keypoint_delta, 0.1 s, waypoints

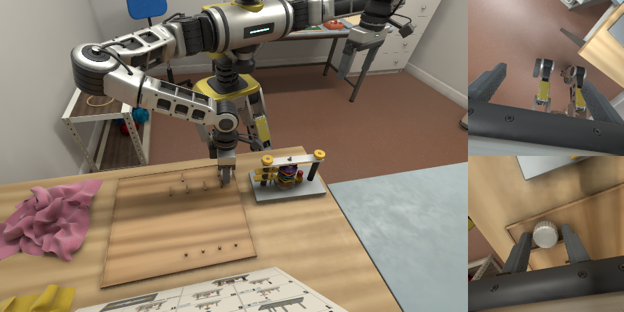R -12 547 476, 0 100 0, 7 0 -100, 45. L 371 315 692, 0 100 0, -84 0 -55, 110. Base. Camera 571, 2 71 71, 100 -2 0

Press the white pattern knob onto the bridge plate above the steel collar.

R500500500504501456497500545 L500500500 B500500500
